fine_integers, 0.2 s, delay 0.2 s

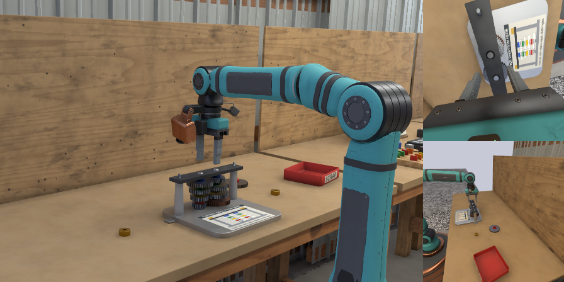R 582 -90 162, 0 0 -100, -100 4 0, 58. Camera -459 1051 525, 66 -73 -20, -74 -67 3
58209,-9018,16207,21769,-22631,-23,5781

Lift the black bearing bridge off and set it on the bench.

58228,-9079,13190,21801,-22633,-32,5781
